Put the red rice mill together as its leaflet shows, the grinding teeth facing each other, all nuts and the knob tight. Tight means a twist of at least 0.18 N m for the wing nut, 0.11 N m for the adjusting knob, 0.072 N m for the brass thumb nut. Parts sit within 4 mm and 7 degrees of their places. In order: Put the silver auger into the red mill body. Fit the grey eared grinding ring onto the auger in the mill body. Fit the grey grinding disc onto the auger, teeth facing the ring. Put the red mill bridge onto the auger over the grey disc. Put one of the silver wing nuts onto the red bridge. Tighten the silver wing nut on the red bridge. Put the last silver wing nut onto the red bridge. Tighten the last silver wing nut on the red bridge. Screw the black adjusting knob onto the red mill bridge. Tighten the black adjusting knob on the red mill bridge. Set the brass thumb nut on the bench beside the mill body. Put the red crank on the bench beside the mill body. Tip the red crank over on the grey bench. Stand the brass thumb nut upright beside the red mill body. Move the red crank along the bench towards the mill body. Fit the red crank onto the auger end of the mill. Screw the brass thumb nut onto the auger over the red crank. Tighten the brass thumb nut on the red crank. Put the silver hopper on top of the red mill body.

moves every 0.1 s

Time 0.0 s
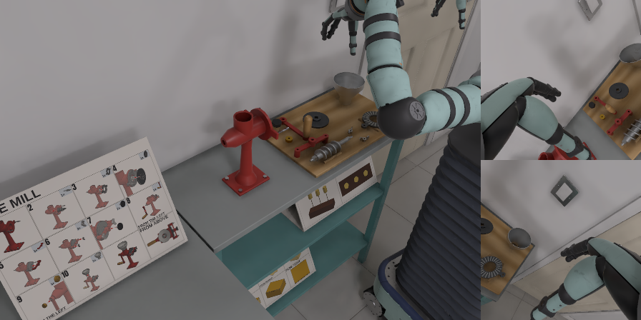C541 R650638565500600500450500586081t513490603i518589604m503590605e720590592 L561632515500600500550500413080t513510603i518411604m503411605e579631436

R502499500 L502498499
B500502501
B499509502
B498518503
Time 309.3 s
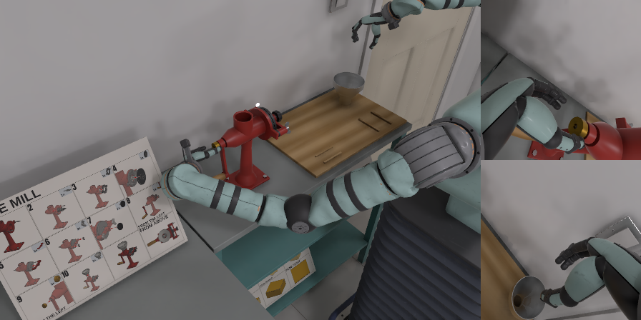C541 R597665582494599508426490566044t512511604i520568605m505567605e692621565 L478695484569509572563444447052t512497604i520431605m505432605e534692425

L498506503t501487500
L497504504t502487500
L497501505t504487500
L496499506t506489500
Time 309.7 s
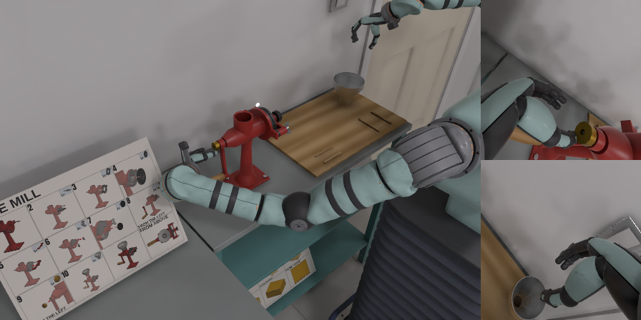C541 R597665582494599508426490566044t512511604i520568605m505567605e692621565 L476697486569509572563444446042t509486604i520431605m505432605e533691426

L497496505t507493500e496493509
L498494504t507498500
L499493504t506502500
L500492502t504505501
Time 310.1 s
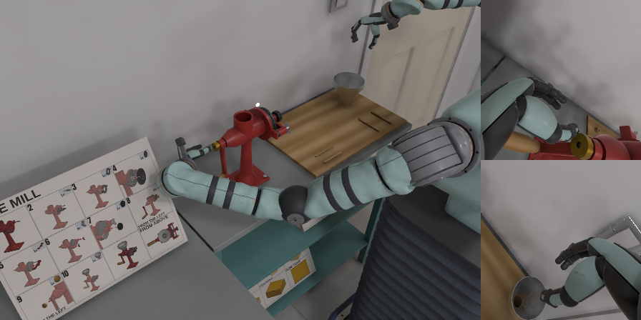C541 R597665582494599508426490566044t512511604i520568605m505567605e692620565 L475696488569509572563443447036t515481604i520431605m505432605e532689429

L502491500t502507501
L503491499t500508501
L504492497t499509500
L505493495t498510500
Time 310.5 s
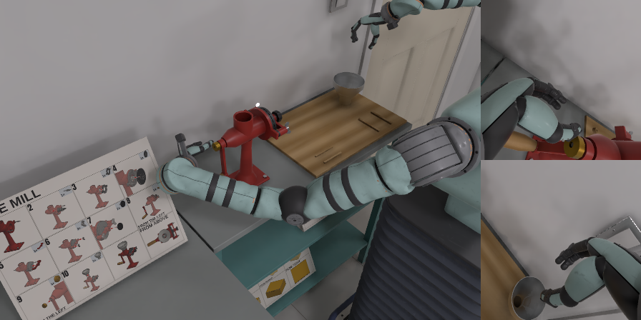C541 R596665582494599508426490566044t512511604i520568605m505567605e692620565 L475693488569509572563443447038t518483604i520431605m505432605e531689428

L506495494t496512500
L507497494t494512500
L507500494t492512500
L506503494t491509500
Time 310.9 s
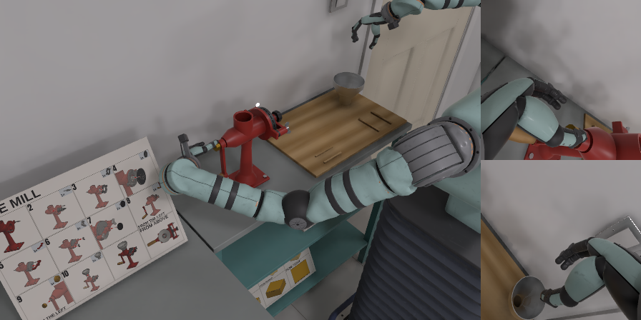C541 R597665582494599508426490566044t512511604i520568605m505567605e692620564 L477693486569509572563443447051t518495604i520431605m505432605e533691427

L504505495t490504500
L503506497t491499500
L501506499t494496500
L500505500t497494500
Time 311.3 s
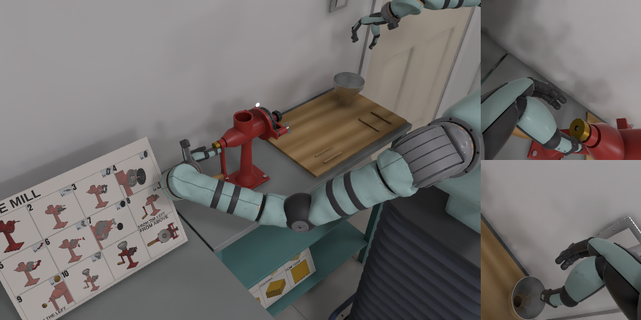C541 R597665582494599508426490566044t512511604i520568605m505567605e692620565 L478696485569509572563443447054t508498604i520431605m505432605e534692426

L499504501t500493500
L499502503t502492500
L498500504t504493500
L497499505t505493500
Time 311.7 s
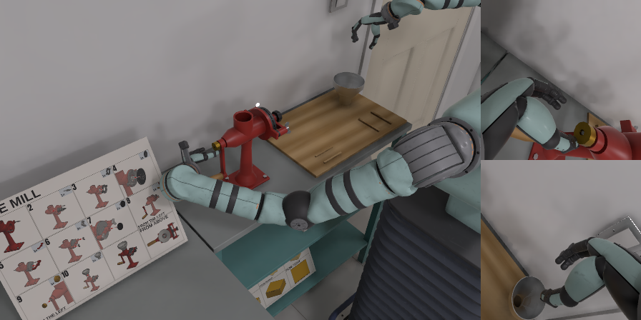C541 R597665582494599508426490566044t512511604i520568605m505567605e692620565 L477697486569509572563444446048t506493604i520431605m505432605e533691427

L497497505t507493501
L497495505t508494501
L498492504t509496501
L499490503t510499501
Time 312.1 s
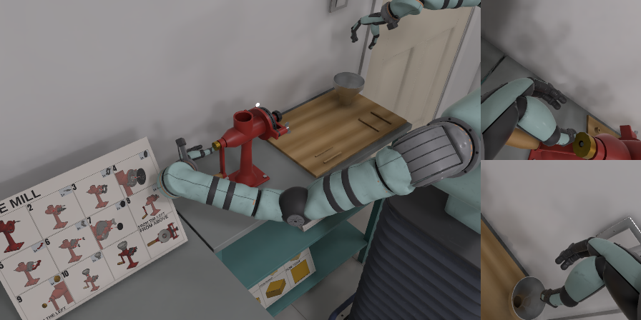C541 R596665582494599508426490566044t512511604i520568605m505567605e692620565 L475696488569509572563444446039t510483604i520431605m505432605e532689428

L501490501t510503501
L504491499t507505500
L505492497t504507500
L505493496t502509500
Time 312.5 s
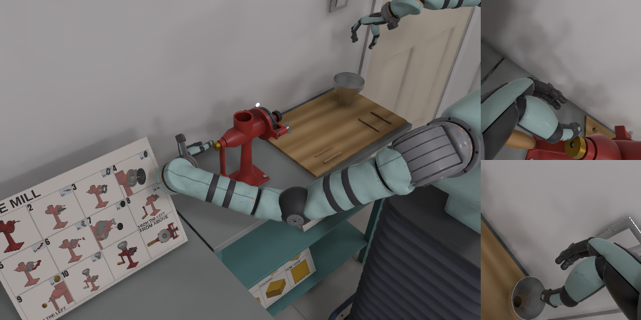C541 R596665582494599508426490566044t512511604i520568605m505567605e692620565 L475693488569509572563443447037t518481604i520431605m505432605e531689428

L506494495t499511501
L507497494t497513501
L507496494501502499500t495510500
L509492494503506497500t494511500
